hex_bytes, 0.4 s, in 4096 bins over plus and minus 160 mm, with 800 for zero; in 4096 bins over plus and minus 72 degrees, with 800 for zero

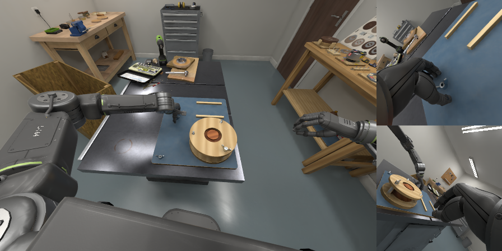R 367 336 250, -47 82 33, -66 -58 48, 5, tips 13 31 104, 17 48 105, 3 49 105, -11 49 103, -23 51 92. L -64 493 459, 0 100 0, -20 0 -98, 54, tips 13 -7 105, 17 -72 105, 3 -75 105, -10 -73 102, -23 -73 92. Base. Camera 517, 0 78 63, 100 0 0

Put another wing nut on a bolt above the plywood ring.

8048007FD800800800EF38008008008008008008008008008008008008008008008078058038008008009027FE7E480680087880380086D8058008707FE7FE87D7FA800800800
